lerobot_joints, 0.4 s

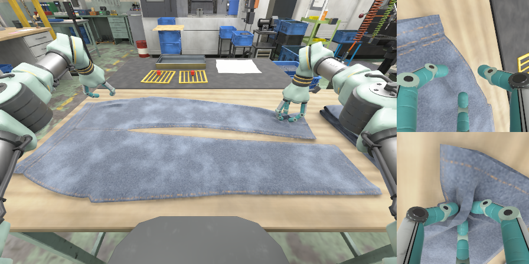R joints 100 27 -103 30 -115 113 -19, 661 -369 15, 0 0 -100, -97 26 0, 22, tips 0 -17 145, 18 10 144, -17 10 144. L joints 98 29 -86 29 -124 80 -8, 775 429 79, 53 13 -84, 81 20 55, 52, tips 0 34 146, 30 -17 146, -29 -17 147. Torso joints 176. Base. Head 0 40. Camera 111 1 401, 76 0 -65, 0 -100 0
{"right_j1.pos": 99.8, "right_j2.pos": 26.6, "right_j3.pos": -103.1, "right_j4.pos": 30.3, "right_j5.pos": -115.3, "right_j6.pos": 113.2, "right_j7.pos": -19.3, "right_grip.pos": 15, "right_thumb_x.pos": 0.0, "right_thumb_y.pos": -16.9, "right_thumb_z.pos": 144.7, "right_index_x.pos": 17.5, "right_index_y.pos": 10.0, "right_index_z.pos": 144.2, "right_middle_x.pos": -17.1, "right_middle_y.pos": 9.6, "right_middle_z.pos": 144.3, "left_j1.pos": 98.4, "left_j2.pos": 28.8, "left_j3.pos": -86.2, "left_j4.pos": 28.6, "left_j5.pos": -124.1, "left_j6.pos": 80.1, "left_j7.pos": -8.1, "left_grip.pos": 37, "left_thumb_x.pos": 0.0, "left_thumb_y.pos": 34.2, "left_thumb_z.pos": 146.5, "left_index_x.pos": 29.7, "left_index_y.pos": -16.7, "left_index_z.pos": 146.2, "left_middle_x.pos": -29.4, "left_middle_y.pos": -16.7, "left_middle_z.pos": 146.6, "t1.pos": 176.4, "forward.pos": 0.0, "left.pos": 0.0, "turn_left.pos": 0.0, "pan.pos": 0.0, "tilt.pos": 40.2}

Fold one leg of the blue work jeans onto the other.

{"right_j1.pos": 99.6, "right_j2.pos": 26.6, "right_j3.pos": -103.1, "right_j4.pos": 30.2, "right_j5.pos": -115.3, "right_j6.pos": 113.2, "right_j7.pos": -19.3, "right_grip.pos": 1, "right_thumb_x.pos": 0.0, "right_thumb_y.pos": 6.1, "right_thumb_z.pos": 132.9, "right_index_x.pos": -8.9, "right_index_y.pos": -5.4, "right_index_z.pos": 128.6, "right_middle_x.pos": 10.1, "right_middle_y.pos": -5.4, "right_middle_z.pos": 128.0, "left_j1.pos": 98.4, "left_j2.pos": 28.8, "left_j3.pos": -86.2, "left_j4.pos": 28.6, "left_j5.pos": -124.2, "left_j6.pos": 80.1, "left_j7.pos": -8.1, "left_grip.pos": 37, "left_thumb_x.pos": 0.0, "left_thumb_y.pos": 34.4, "left_thumb_z.pos": 146.5, "left_index_x.pos": 29.9, "left_index_y.pos": -16.7, "left_index_z.pos": 146.2, "left_middle_x.pos": -28.9, "left_middle_y.pos": -16.5, "left_middle_z.pos": 146.8, "t1.pos": 176.3, "forward.pos": 0.1, "left.pos": 0.0, "turn_left.pos": 0.0, "pan.pos": 0.0, "tilt.pos": 40.4}
